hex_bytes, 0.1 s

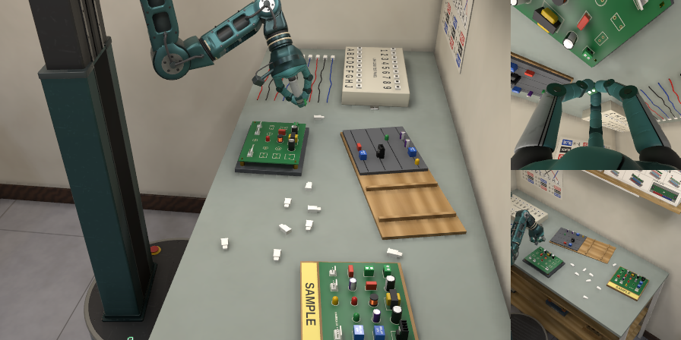R 91 615 1265, 29 95 13, -11 -10 99, 5, tips 0 -13 152, 6 4 152, -11 7 152. Base. Camera 715, -2 55 84, 100 4 0

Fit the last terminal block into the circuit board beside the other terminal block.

87C7DF7EC842890770FFF800800800800800800800800800800800800
